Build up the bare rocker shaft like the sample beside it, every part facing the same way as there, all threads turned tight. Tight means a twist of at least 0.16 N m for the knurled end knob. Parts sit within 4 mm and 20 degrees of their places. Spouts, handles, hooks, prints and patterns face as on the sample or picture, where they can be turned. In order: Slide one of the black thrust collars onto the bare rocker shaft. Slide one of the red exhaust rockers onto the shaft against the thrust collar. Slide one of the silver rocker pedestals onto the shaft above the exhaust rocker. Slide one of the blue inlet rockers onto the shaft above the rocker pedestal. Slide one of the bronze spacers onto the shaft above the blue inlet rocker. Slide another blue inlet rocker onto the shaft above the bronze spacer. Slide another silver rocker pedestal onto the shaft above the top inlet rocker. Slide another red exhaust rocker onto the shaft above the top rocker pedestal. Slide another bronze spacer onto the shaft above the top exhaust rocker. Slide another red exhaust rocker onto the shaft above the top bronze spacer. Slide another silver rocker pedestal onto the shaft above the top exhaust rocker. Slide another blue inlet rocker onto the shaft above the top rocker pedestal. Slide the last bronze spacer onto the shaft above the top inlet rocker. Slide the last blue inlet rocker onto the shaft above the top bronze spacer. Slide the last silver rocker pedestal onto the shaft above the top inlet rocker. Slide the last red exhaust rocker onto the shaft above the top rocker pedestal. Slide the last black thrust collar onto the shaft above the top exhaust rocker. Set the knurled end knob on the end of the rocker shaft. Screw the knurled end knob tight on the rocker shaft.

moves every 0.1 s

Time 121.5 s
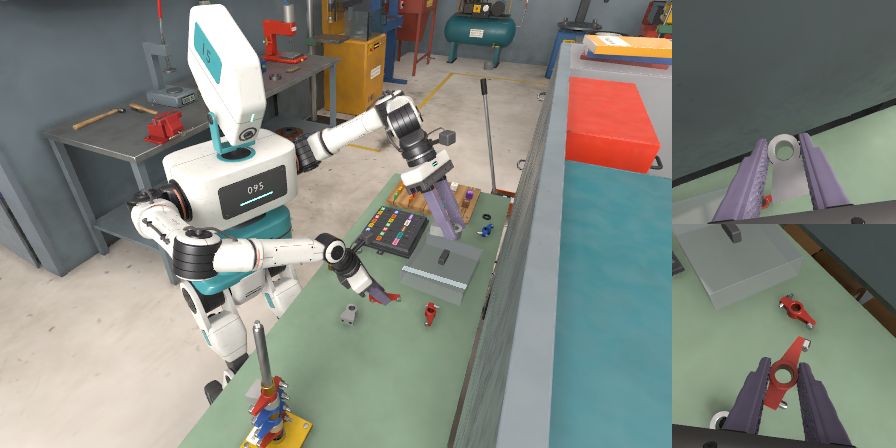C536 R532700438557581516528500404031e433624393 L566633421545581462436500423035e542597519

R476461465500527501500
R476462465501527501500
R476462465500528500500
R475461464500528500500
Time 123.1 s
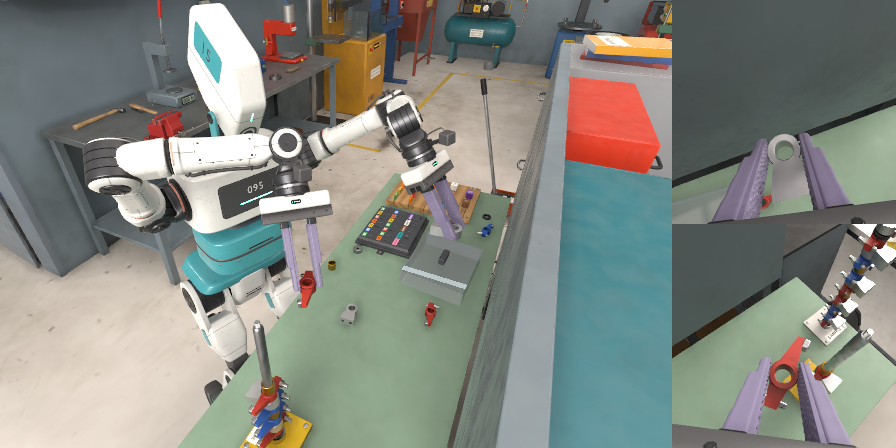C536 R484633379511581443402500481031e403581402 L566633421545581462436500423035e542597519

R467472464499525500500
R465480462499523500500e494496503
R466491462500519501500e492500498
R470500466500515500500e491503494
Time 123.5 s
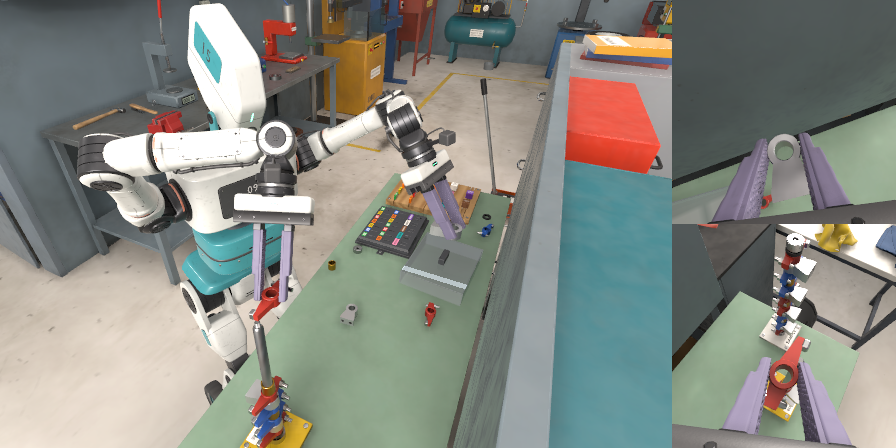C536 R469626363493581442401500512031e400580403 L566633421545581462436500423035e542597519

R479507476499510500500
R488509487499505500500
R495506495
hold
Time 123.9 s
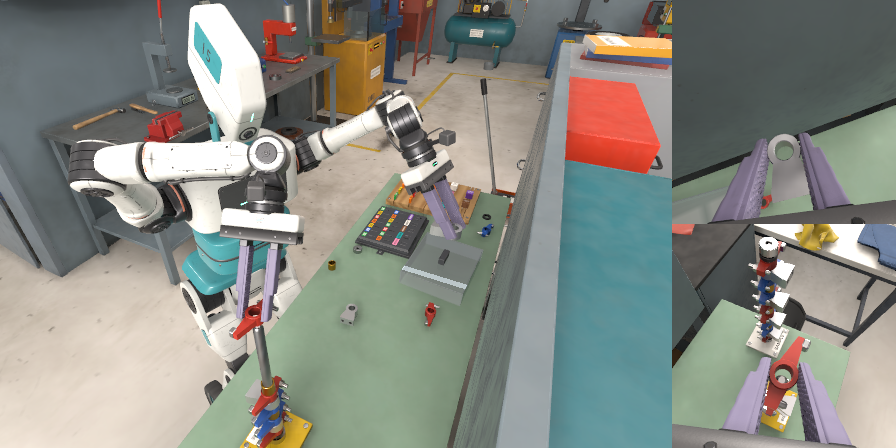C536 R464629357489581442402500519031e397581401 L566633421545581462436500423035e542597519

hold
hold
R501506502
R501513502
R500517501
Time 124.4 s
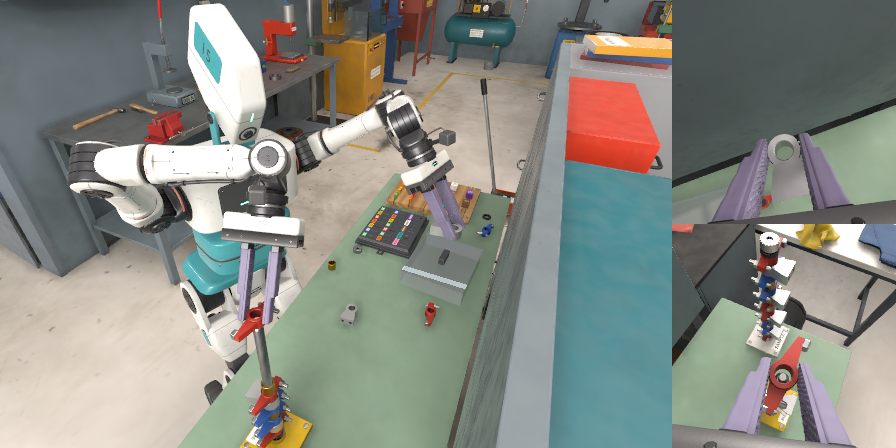C536 R465632358489581442402500519031e397582400 L566633421545581462436500423035e542597519

R500519500
R500524500
R500530500
R500539501
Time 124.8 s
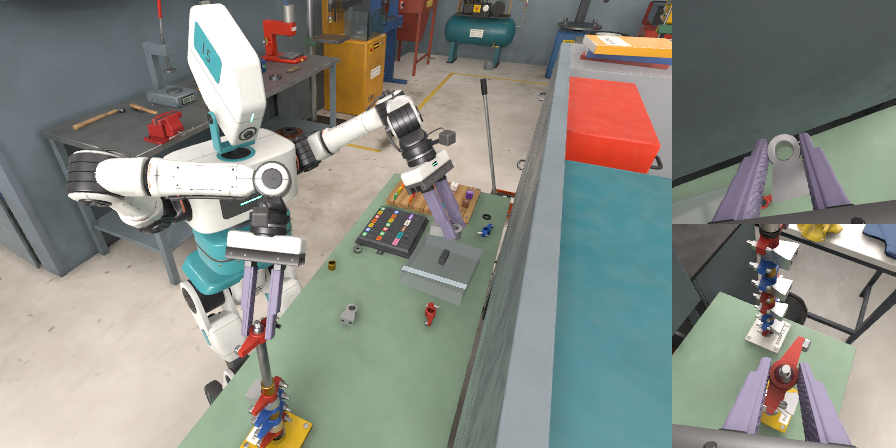C536 R465642358489581442402500519031e397585397 L566633421545581462436500423035e542597519

R500546501
R500548500
R500546500e508513492
R500540501e509511494
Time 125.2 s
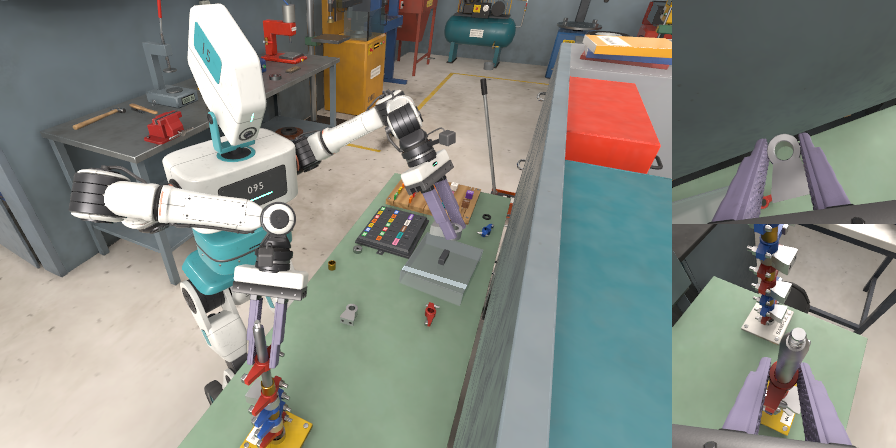C536 R465663358489581442402500519031e399591393 L566633421545581462436500423035e542597519

R500533501e508510494
R500523501
R500515500500500500526
R500507500
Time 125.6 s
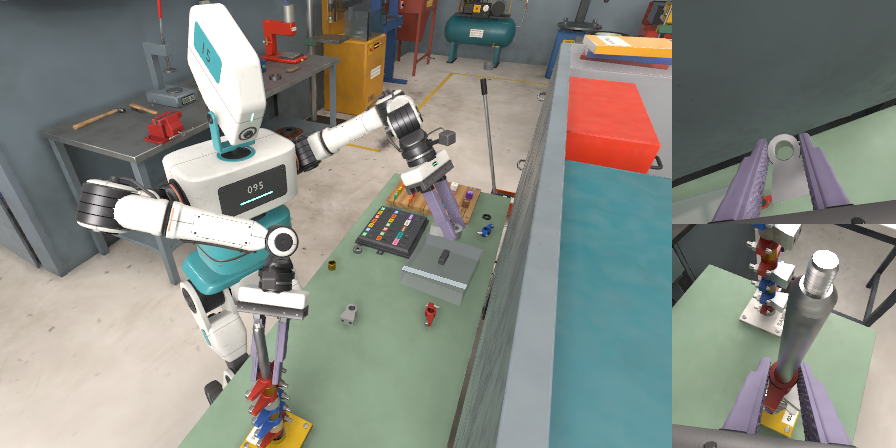C536 R465674358489581442402500519031e402594391 L566633421545581462436500423035e542597519

hold
hold
hold
hold
R501494507
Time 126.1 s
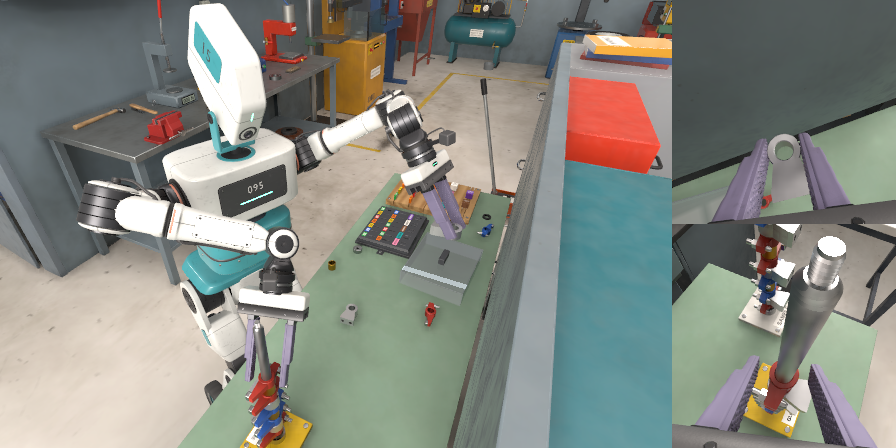C536 R465675358489581442402500519057e402595390 L566633421545581462436500423035e542597519

R503488515
R504484523500499500500
R504485528500498501500
R505496529499495500500
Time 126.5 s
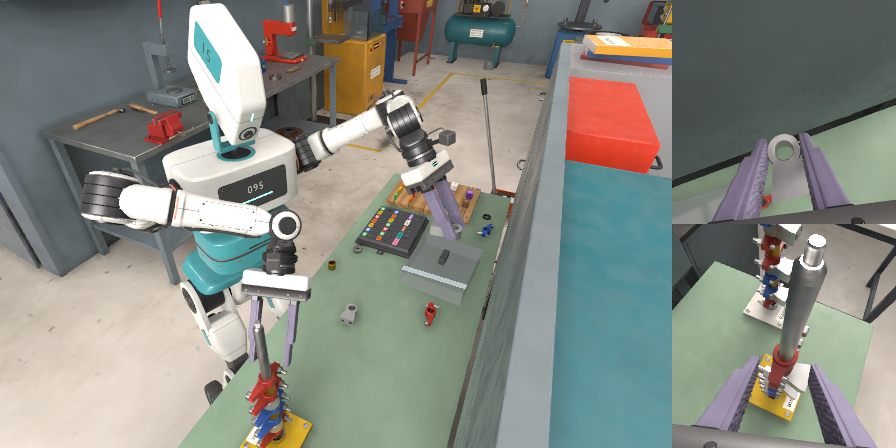C536 R466669367490581442402500518057e403591394 L566633421545581462436500423035e542597519

R504510527498491500500
R503525524498487500500
R502535522498484501500
R502537520498484500500e510507499
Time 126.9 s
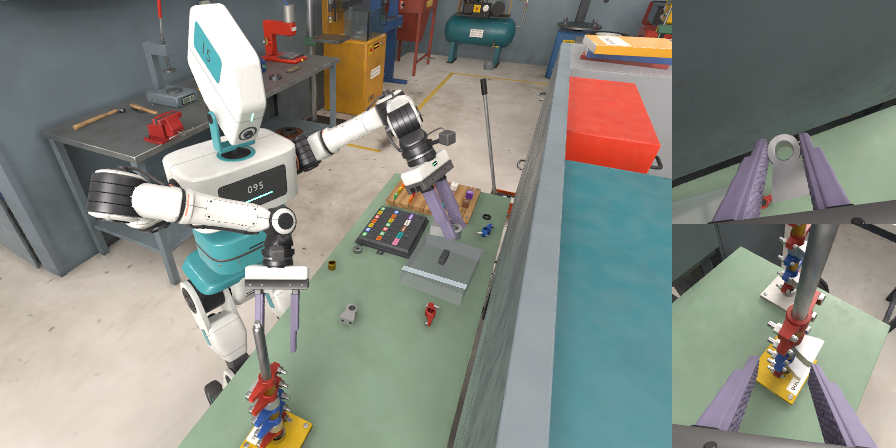C536 R468678378500578438400500499057e406592394 L566633421545581462436500423035e542597519

R502533518498487500500
R501524513498490500500
R501516508499493500500
R500508504
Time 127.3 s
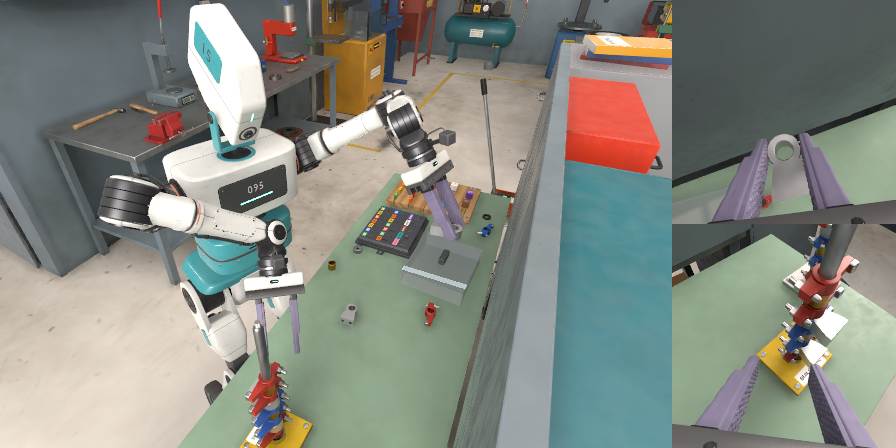C536 R469689384510576436401500483057e410594393 L566633421545581462436500423035e542597519

hold
hold
B500500499
B500500493
B500500481
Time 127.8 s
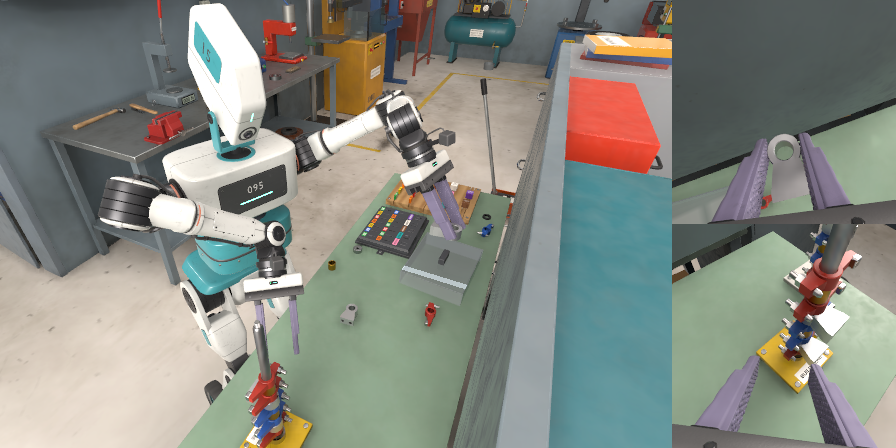C536 R468690384510577437401500484057e409595393 L566633420545581462435500424035e542597518

L499499499 B500500466
R499500499 B500500453
B500500443
L499500499 B500500435
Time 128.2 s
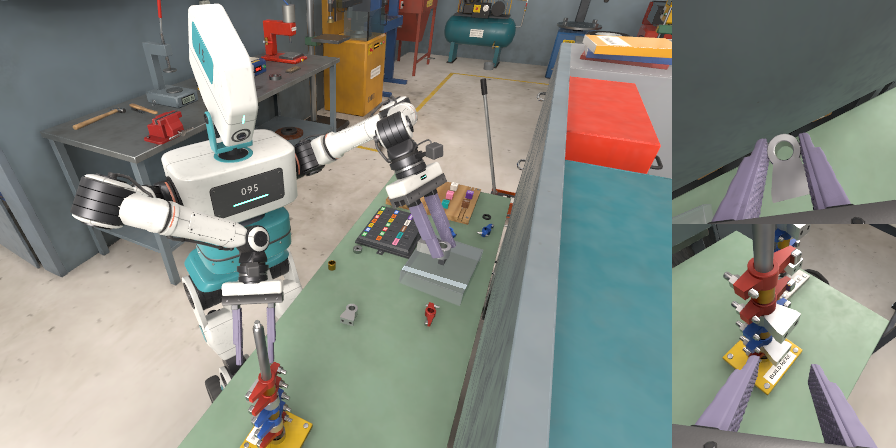C536 R452689379502577436400500497057e395595396 L553633401539581456426500433035e543597502

R499500500 B500500429
B500500427
L499499500 B500500427
B500500430
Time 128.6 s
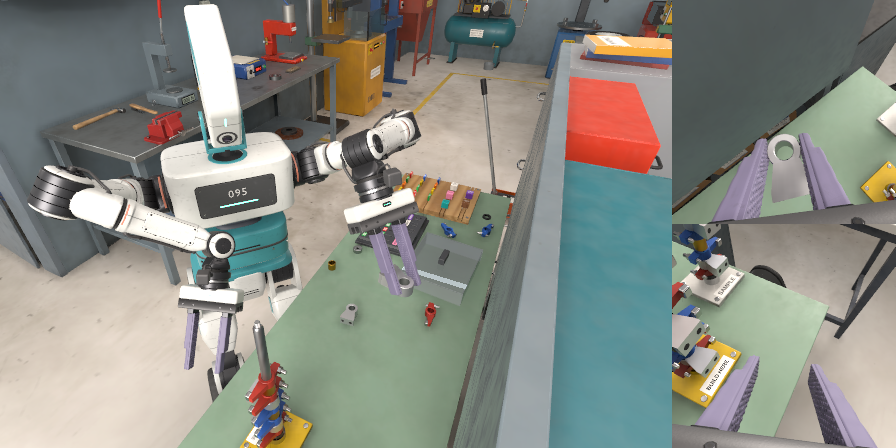C536 R424690375488577437402500519057e372595405 L528633375529581449413500451035e540597476

B500500436
B500500445
B500500455
L501500501 B500500468
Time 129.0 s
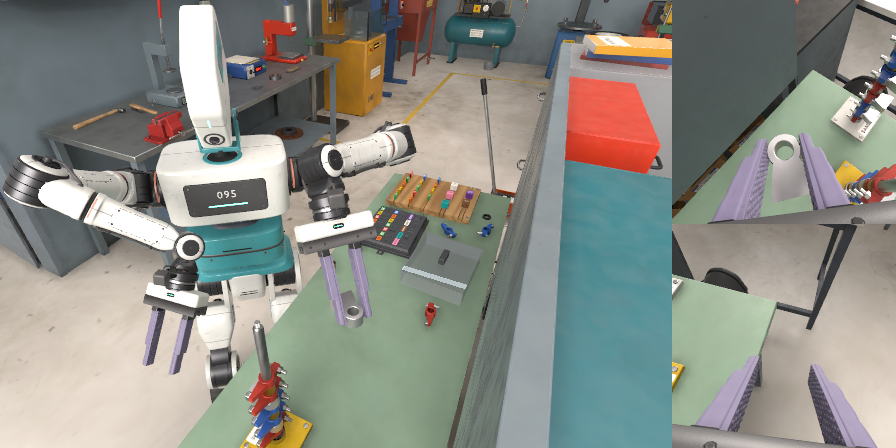C536 R402690377477577440406500535057e356595415 L504633359520581445406500466035e533597456

R501500500 B500500482
L502500501
R502500500 L502499501
hold
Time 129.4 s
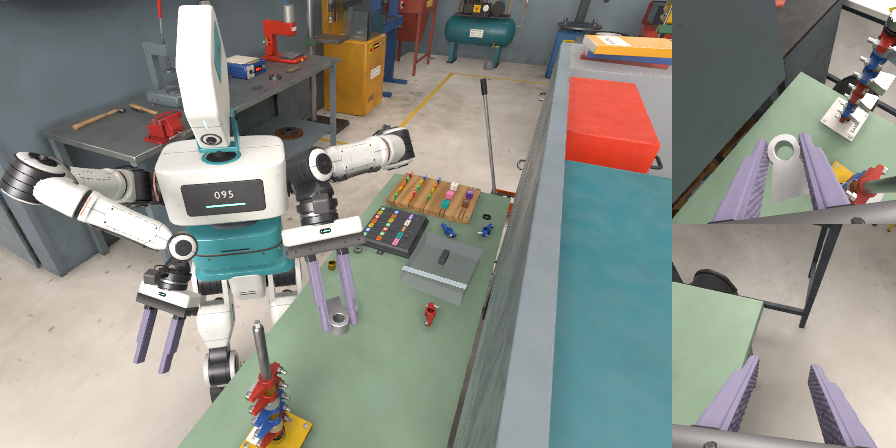C536 R399690378475577441408500538057e354595417 L501633357518581444405500469035e532597453

hold
L500500500
hold
hold
L495497500500495500500
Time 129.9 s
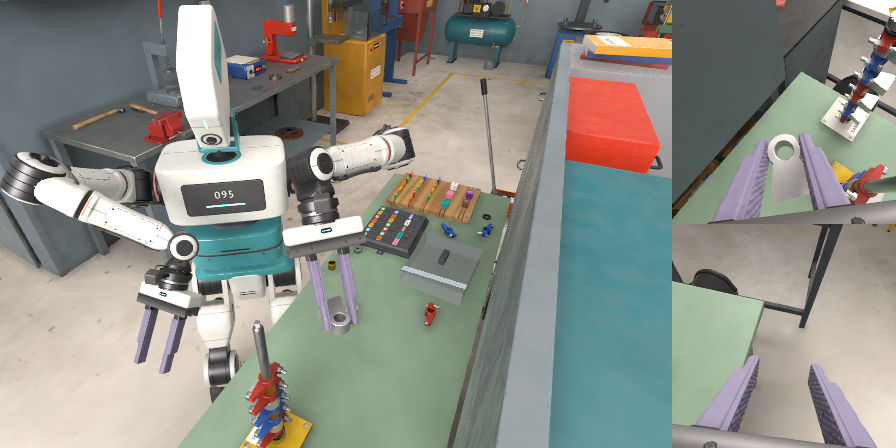C536 R399690378475577441408500538057e354595417 L501633357518581444405500469035e532597453

L490493501500490500500
L484489501500485499500
L480487501500480499500
L474486501500476500500
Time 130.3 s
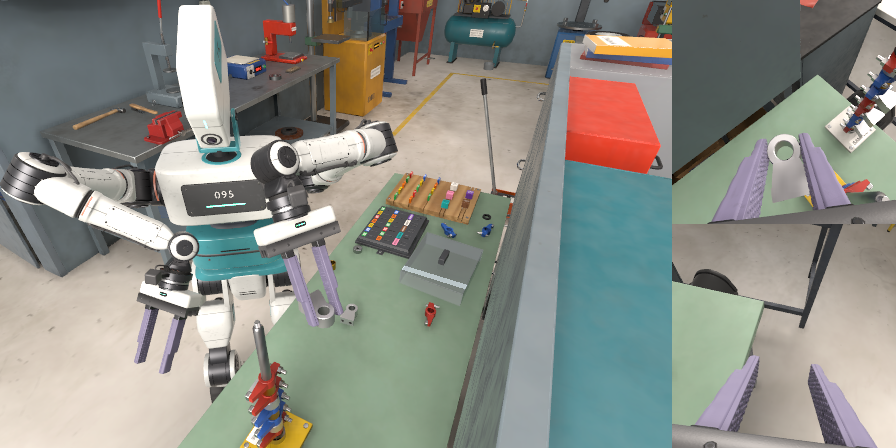C536 R399690378475577441408500538057e354595417 L493628357532581451416500445035e521592448

L468486502500475500500
L461490502500477499500
L457496502500479499500
L458501501499484500500
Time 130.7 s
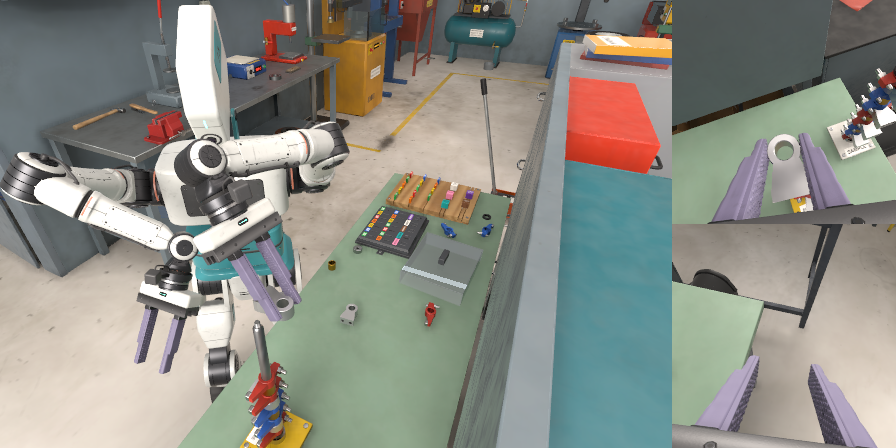C536 R399690378475577441408500538057e354595417 L476625358547581465439501421035e494589439

L464505500499489500500
L476508500500494500500
L487509500500497500500
L495506500
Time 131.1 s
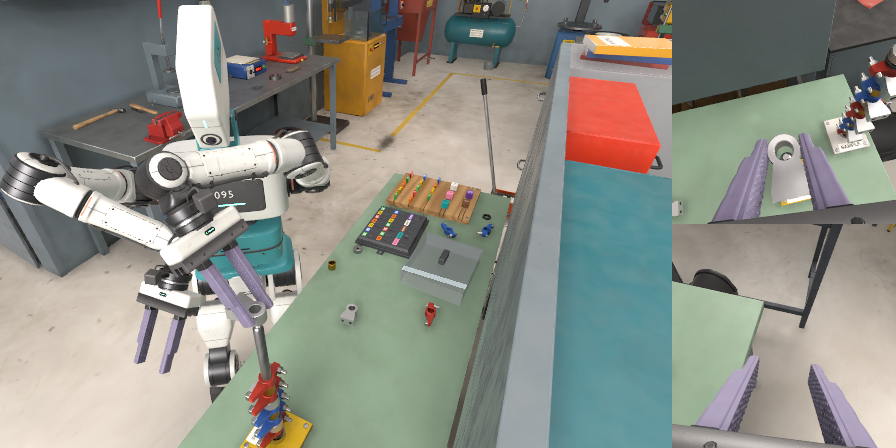C536 R399690378475577441408500538057e354595417 L467628358550581469446500416035e480592436

hold
hold
hold
L500507500
L500515500
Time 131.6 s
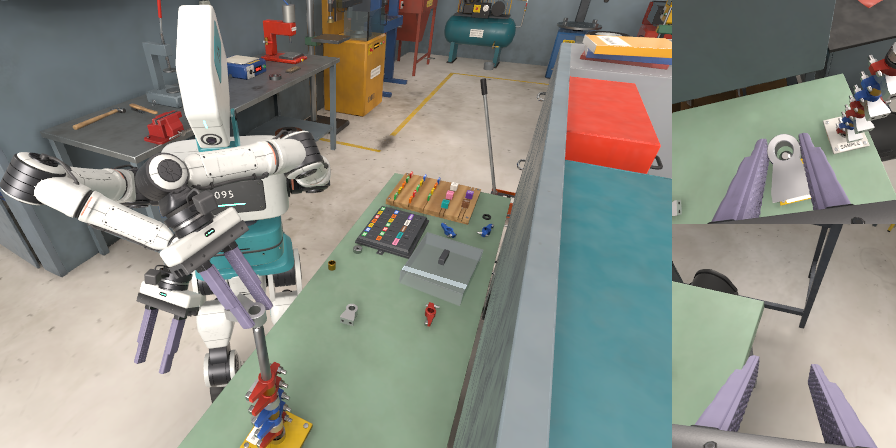C536 R399690378475577441408500538057e354595417 L467630358550581468446500416035e481593435

L500519500
L500522501
L500529501
L500538500
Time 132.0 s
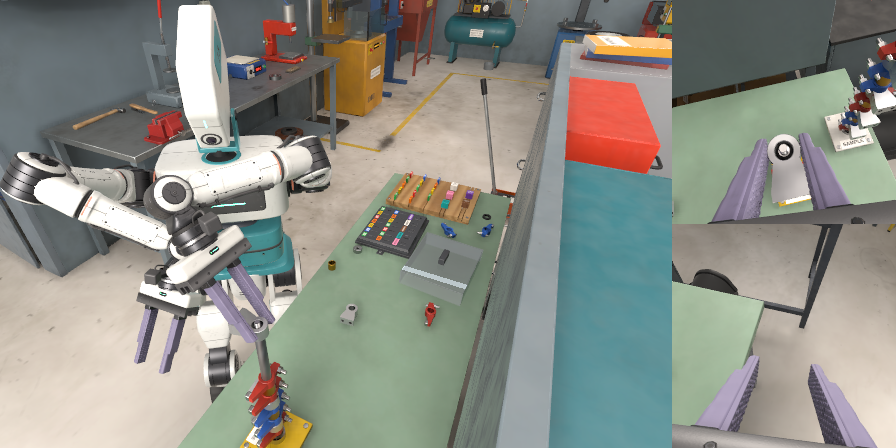C536 R399690378475577441408500538057e354595417 L467640359550581468446500416035e485595434

L500546500
L500550500
L500546500
L500538500e504512494
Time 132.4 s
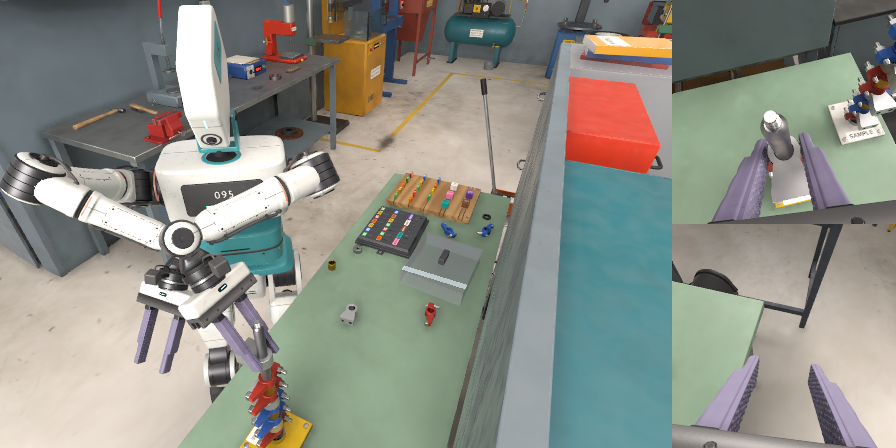C536 R399690378475577441408500538057e354595417 L467660358550581468446500416035e489602430

L500527500e502507497
L499518500500500501525
L499509500
hold
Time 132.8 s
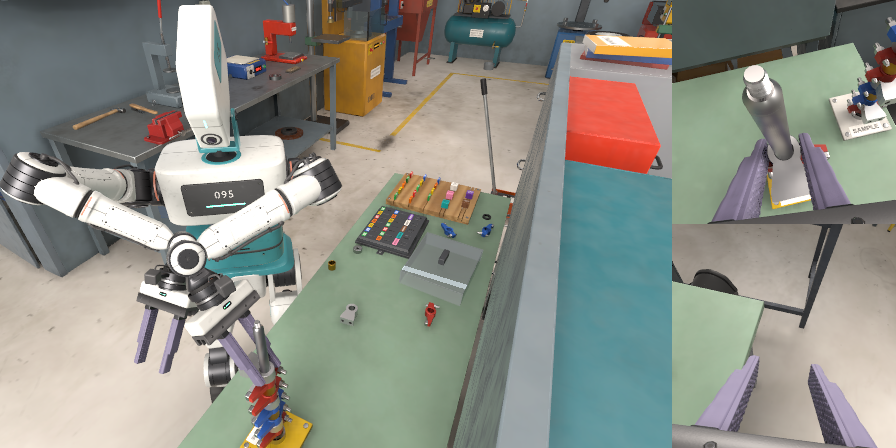C536 R399690378475577441408500538057e354595417 L467669358549581468446500416035e490604428

hold
hold
hold
hold
hold
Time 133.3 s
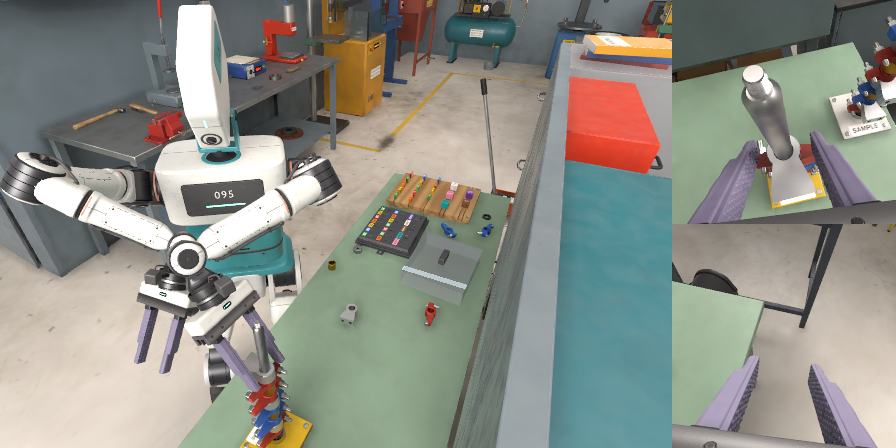C536 R399690378475577441408500538057e354595417 L466669358549581468446500416060e490604428

L495495504
L489489508
L483483512501501500500
L483480515501502501500
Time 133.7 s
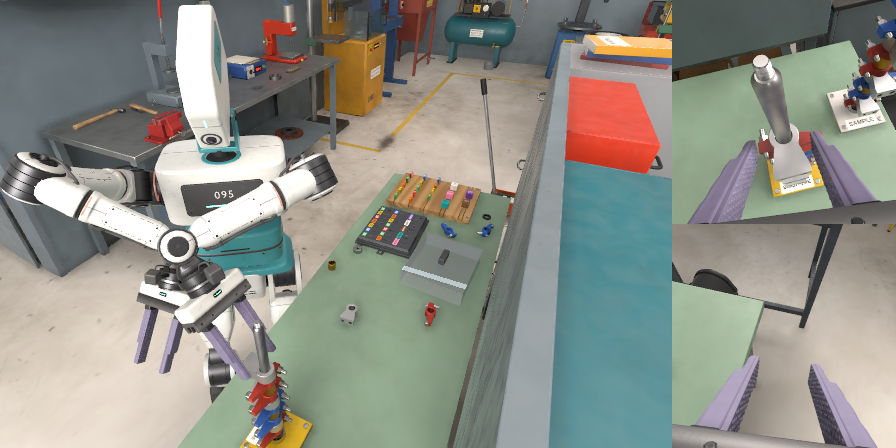C536 R399690378475577441408500538057e354595417 L461664362549581468445500416060e488602429

L490482518502505503500
L500487521504508506500
L514492523507512508500
L523496523509515510500
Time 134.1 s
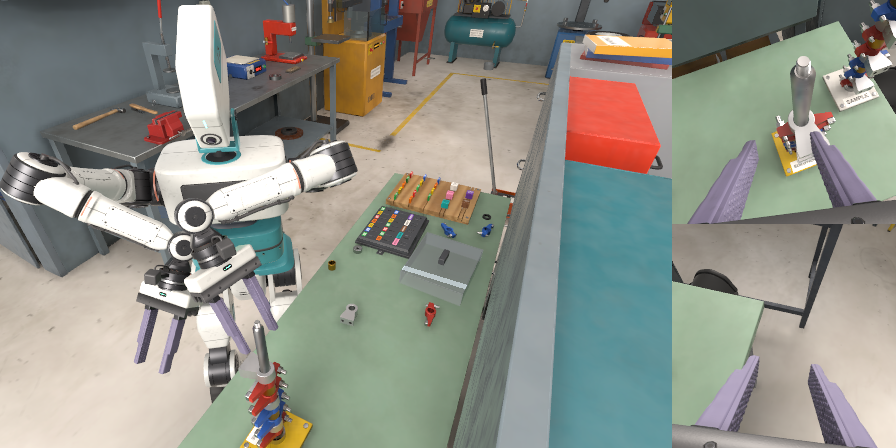C536 R399690378475577441408500538057e354595417 L463659372536588468434500425060e499597434

L525499522509515510500
L522500520508513508500
L516501516507509505500
L511501510505506503500
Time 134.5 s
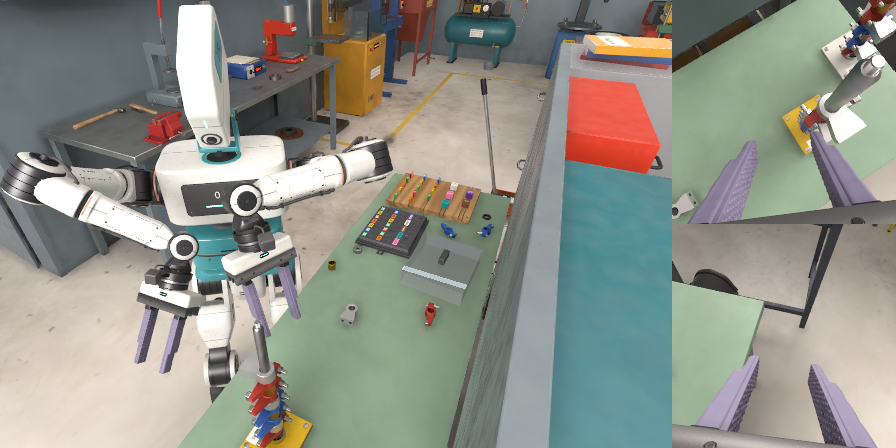C536 R399690378475577441408500538057e354595417 L472659379521594473422500438060e518598441

L505500505503503502500
hold
hold
hold
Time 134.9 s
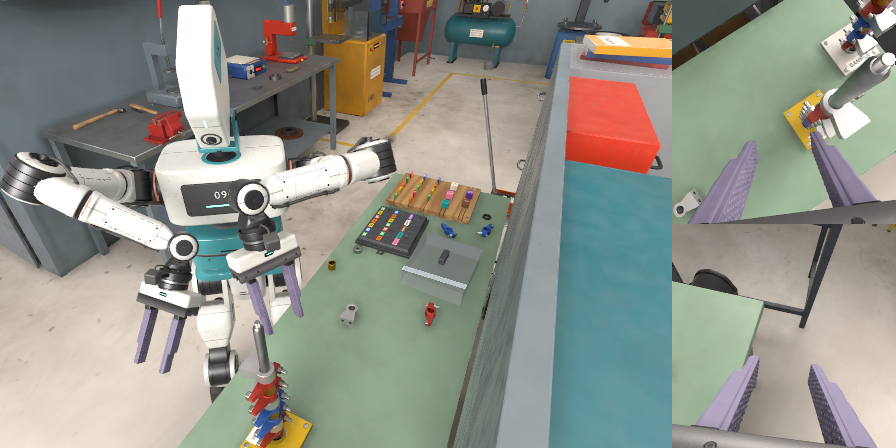C536 R399690378475577441408500538057e354595417 L473658380519595474420500439060e521599442

B500500504
B500500515
L501500500 B500500531
R501500500 L502500500 B500500546
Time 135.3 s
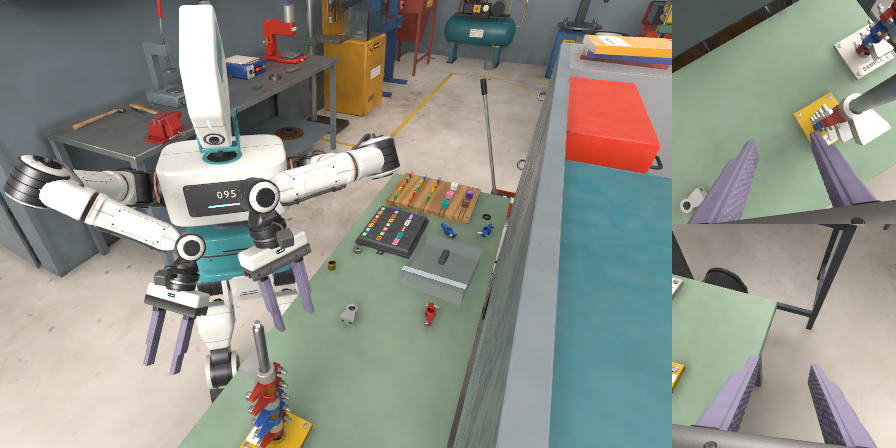C536 R407690376479577439405500532057e358595414 L481658383521595475425500434060e523599446

R502500500 B500500558
L501500501 B500500565
L501500501 B500500569
B500500568
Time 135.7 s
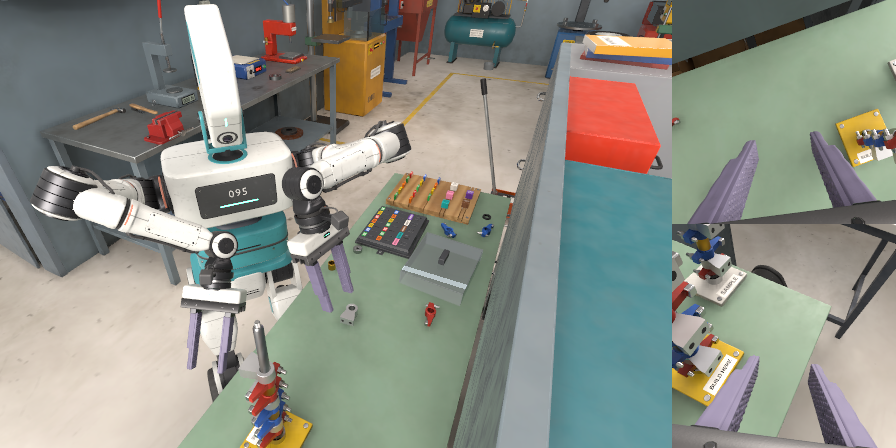C536 R432690376491577436401500513057e376595403 L503658398526595480439500421060e532599466

B500500563
B500500554
B500500542
L499500499 B500500527
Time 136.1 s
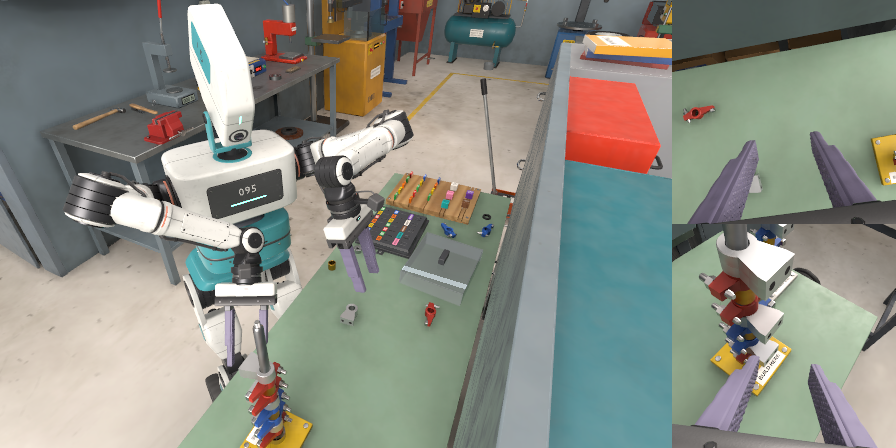C536 R451690379501577436400499498057e393595397 L518658411528595484452499412060e537599485

R499500500 B500500511
R498500499 L498500499
L499500499
R500500500
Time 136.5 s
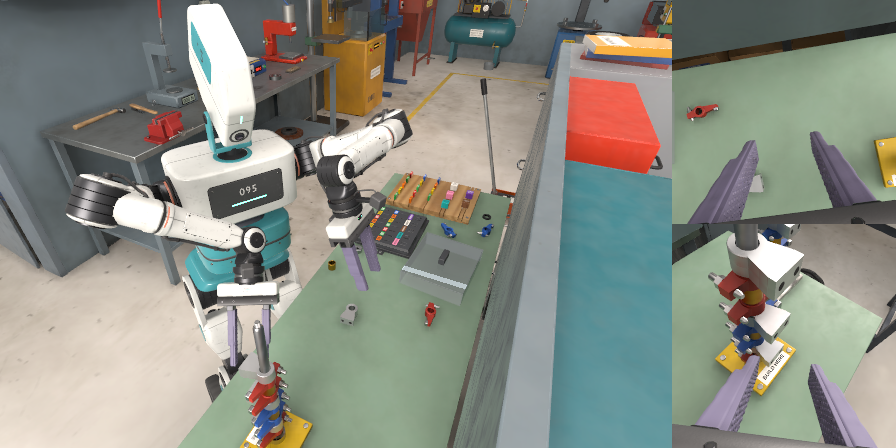C536 R452690379502577436400500497057e395595396 L519658411528595484453500412060e537599487

hold
hold
hold
R507499506501495500496 L506503507500498500497
R515499512503489500500 L514506515500496499497
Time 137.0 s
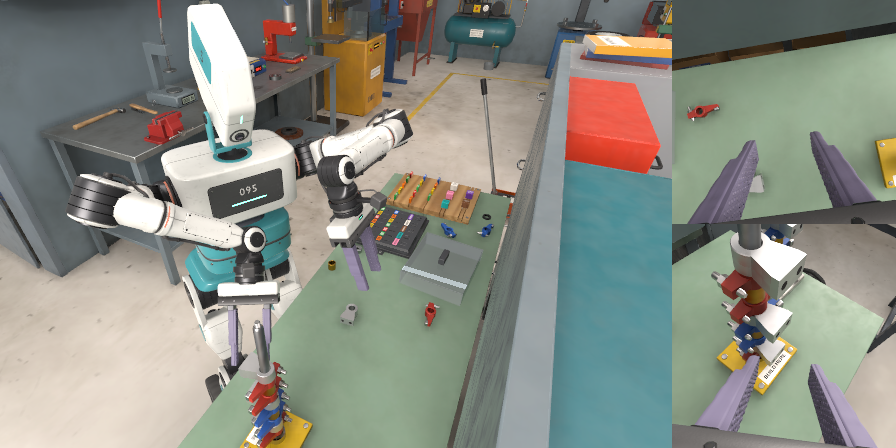C536 R453690380504577436400500494057e395595396 L520659412529595485454500411060e538599488

R523498520505482501500 L524510525499493498500
R528498526506476501500 L529513531499491498500
R531498530506473502500e496499500 L533515536500489498500
R532499531506472502500e499499501 L535515537500489498500
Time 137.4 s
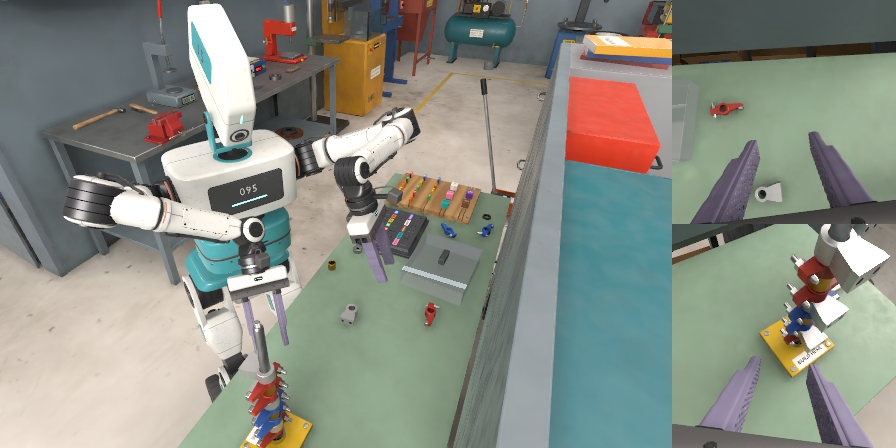C536 R465689390521582447408499462053e393595396 L532664425533594487465500406057e545603500

R531499532505472502500 L536515538500489498500
R529499533504472503500 L535515539500488498500
R527500533504472503500 L535516539500488497500
R525501533503471503500e504505498 L536516538500489497500e509513536
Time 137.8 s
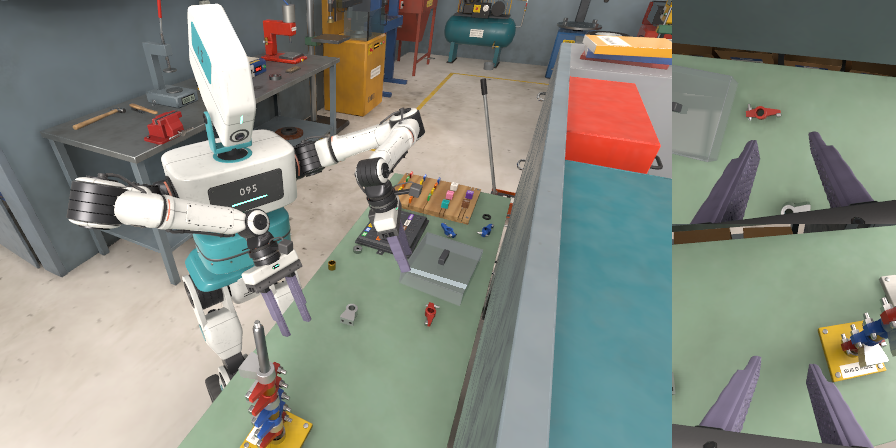C536 R478688404536586465431499427053e395596395 L547671442538592493482499402057e552609516

R522502533502471502500e505504498 L535516538500489497500e507514536
R520502534502471501500e506506497 L535515538500489498500e504517535
R517504535501471501500e506509496 L535516539501489498500e504518534
R514505535500471500500e506510496 L535516539501488497500
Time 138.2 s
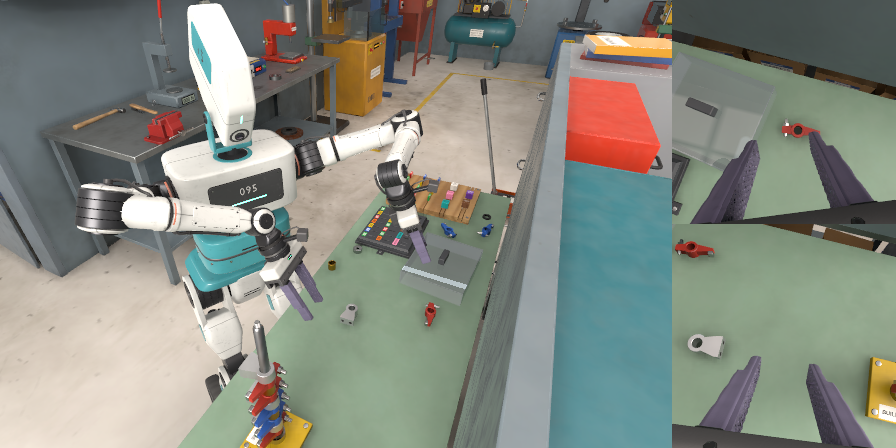C536 R486690419545588485469500405053e398598394 L563678458541591499498500400057e554616532

R512507536500471498500e506511496 L535515539501488497500
R510509538500471497500e507513495 L535515538500489497500
R508511541501471497500e510515495 L535515538500489497500
R507512543501471497500e513516496 L535516539501489497500
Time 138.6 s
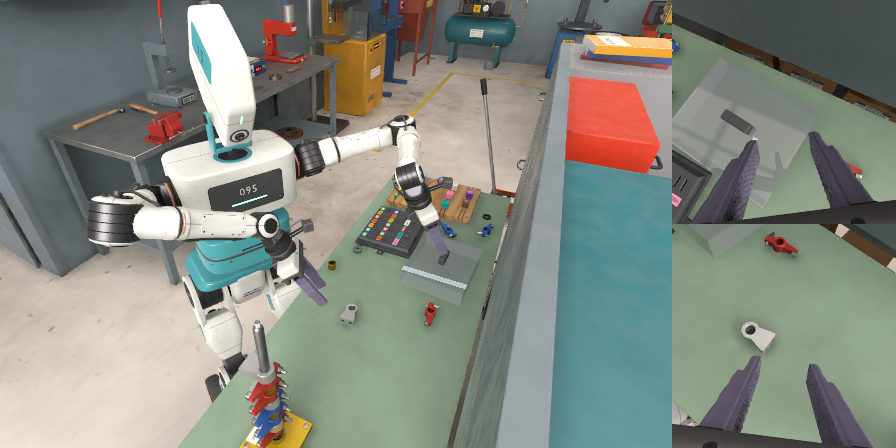C536 R491693436550587506512500401053e401604393 L579685475544589506516499401057e554625546

R507514545501471496500e516518497 L535516539501489497500
R506515546502471495500e518521498 L535516539501489498500
R505516548503472495500 L534515539501489498500
R504516549503472495500 L534515539501488497500
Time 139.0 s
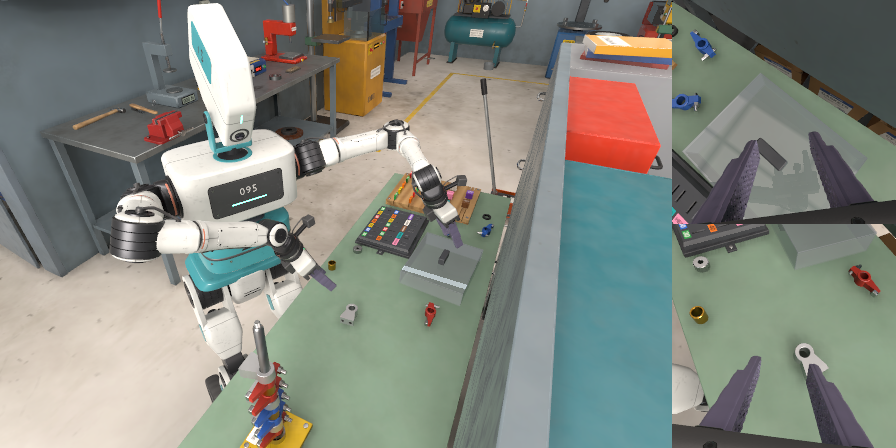C536 R494700456547583530553500415053e410613392 L594692492545588515532500405057e551633556

R503517550504472496500 L535516539501488497500
R503518551504471496500 L535515539502489497500
R502519551505471496500 L534515538502489497500
R502519551505472496500 L534515538501489497500
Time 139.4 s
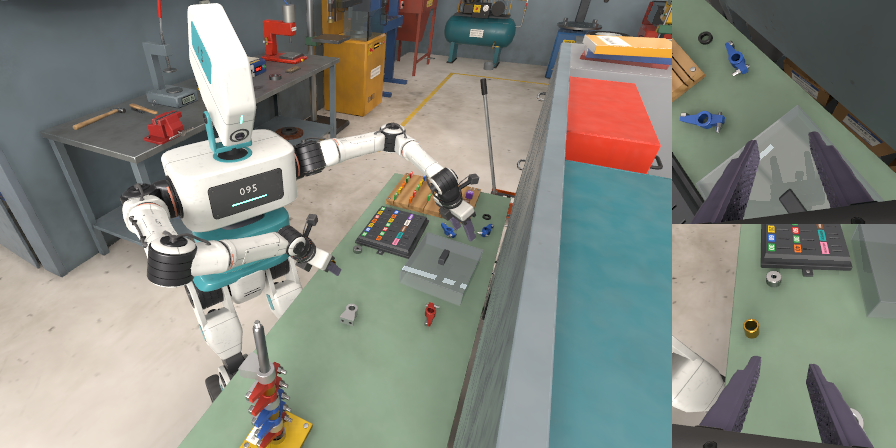C536 R496708478534578553583501445053e421631394 L609699509545586525548500412057e549637561

R501518547505474497500 L534516539501489498500
R500516542505477497500 L534516539502489498500
R500512532504483498500 L534515538502489497500
R500508521502488499500 L534515538501489497500
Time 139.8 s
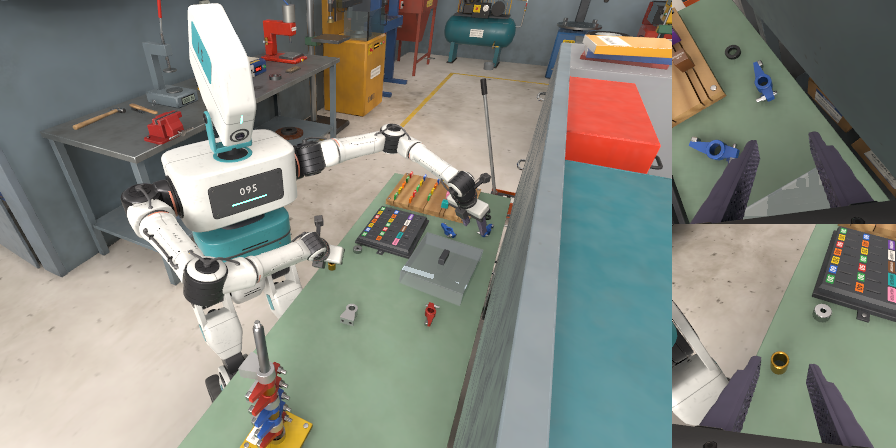C536 R496715496516573567597501476053e431649402 L625706526542584534562500422057e549637560

R500503510501494499500 L533515538501489498500
L533515537502490498500
L530513534502490498500
L527512529501491498500
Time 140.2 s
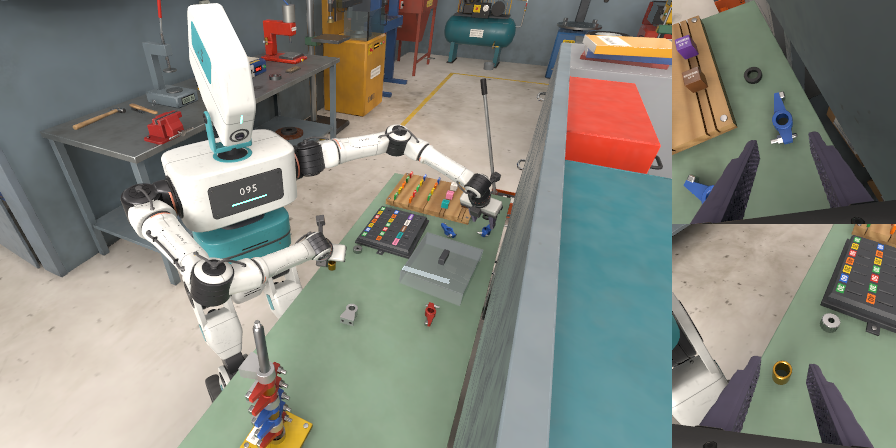C536 R496715499513572568598500481053e432652404 L639712543538582543574501433057e552636553

L520509521501494498500
L513506513501497498500
L507503505
L502501500500499500500
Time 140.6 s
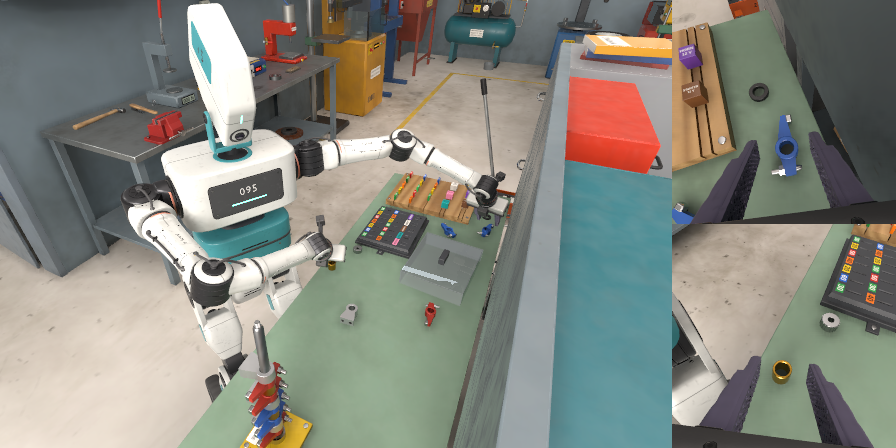C536 R496715499513572568598500481053e432652404 L645715550537581546579500438057e555637546

hold
hold
L502509504500499500500
L505517507500498500500
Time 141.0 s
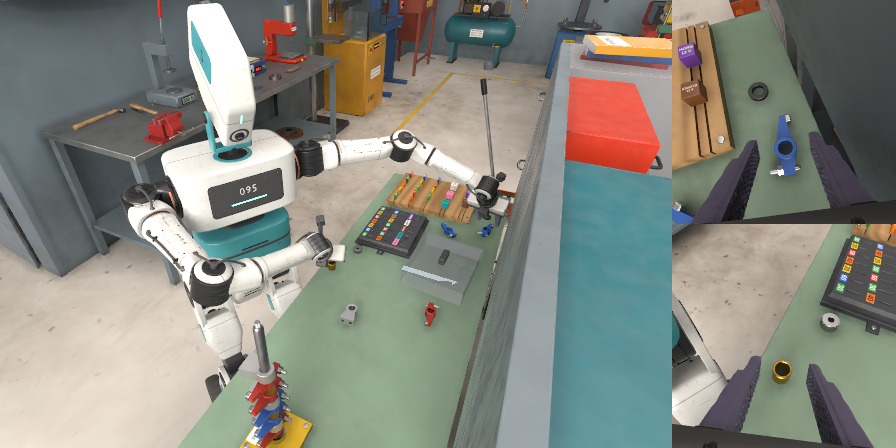C536 R496715499514572568598500481053e432652404 L645717550536581547579500439057e555638545

R500501500 L505523507500497500500
L504524506
L503522504500499500500
L501517501500499500460
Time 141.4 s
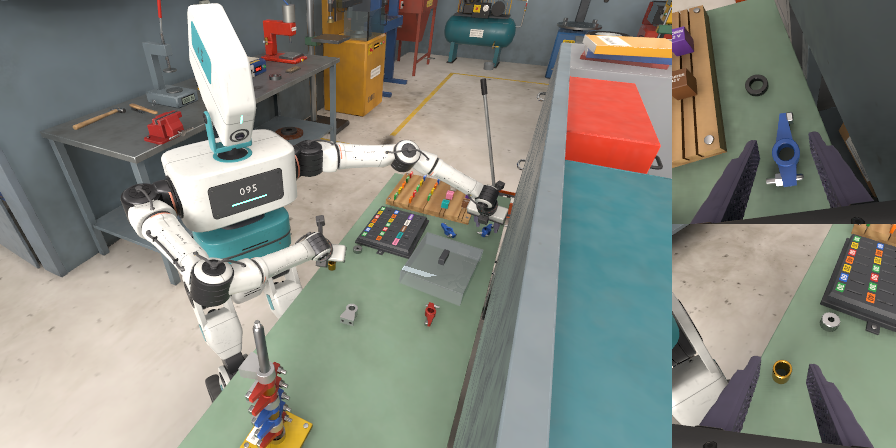C536 R496716499514572568598500481053e432652404 L647726553534581548581500442057e557644537

L500510499500500500460
L500504500500500500460
hold
hold
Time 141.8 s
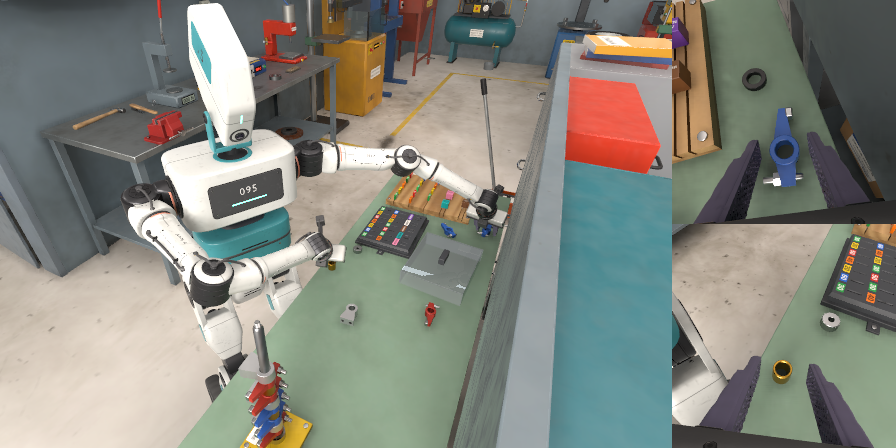C536 R496716499513572568598500481053e432652404 L647729553534581548581500442042e557646535

L500499500500500500460
L500499500500500500490
L500499500500500500490
L500500500500500500490
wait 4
